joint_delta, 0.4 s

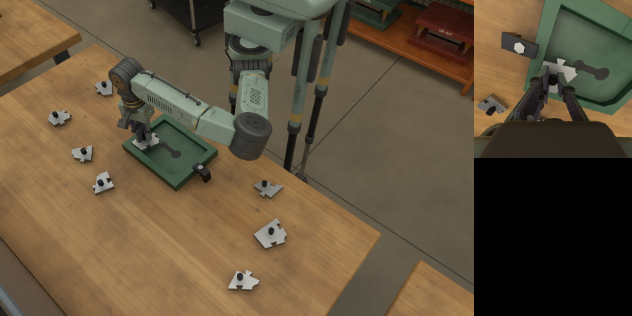R joints -38 101 72 122 -108 -99 80, 577 -160 55, 0 0 -100, -24 97 0, 14. Torso joints 617. Base. Camera 1048 508 963, -49 -34 -80, -56 83 0

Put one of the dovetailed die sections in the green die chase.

R500495506504508503499486
